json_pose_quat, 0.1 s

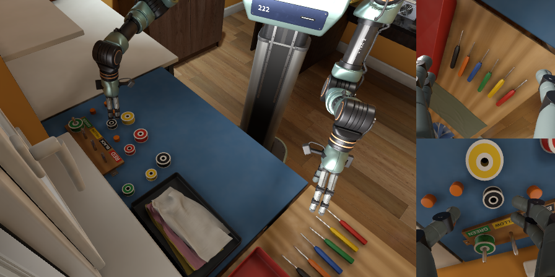R 421 -516 78, 10 -11 -99, 74 67 0, 65, tips 0 -42 146, 12 40 147, -12 41 147. L 534 235 165, 40 0 -92, -92 0 -40, 126, tips 0 75 145, 12 -74 147, -12 -74 147. Base. Camera 1006 56 837, -61 -19 -77, -36 93 5
{"right": {"position": [0.421, -0.516, 0.078], "rotation": [0.068, 0.404, 0.912, -0.030], "gripper": 0.065, "thumb": [0.000, -0.042, 0.146], "index": [0.012, 0.040, 0.147], "middle": [-0.012, 0.041, 0.147]}, "left": {"position": [0.534, 0.235, 0.165], "rotation": [0.145, -0.692, 0.692, -0.146], "gripper": 0.126, "thumb": [0.000, 0.075, 0.145], "index": [0.012, -0.074, 0.147], "middle": [-0.012, -0.074, 0.147]}, "base": [0.000, 0.000, 0.000]}

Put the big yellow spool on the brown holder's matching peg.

{"right": {"position": [0.404, -0.497, 0.070], "rotation": [0.075, 0.354, 0.932, -0.026], "gripper": 0.066, "index": [0.012, 0.041, 0.147]}, "left": {"rotation": [0.145, -0.692, 0.692, -0.147], "index": [0.012, -0.073, 0.146]}}
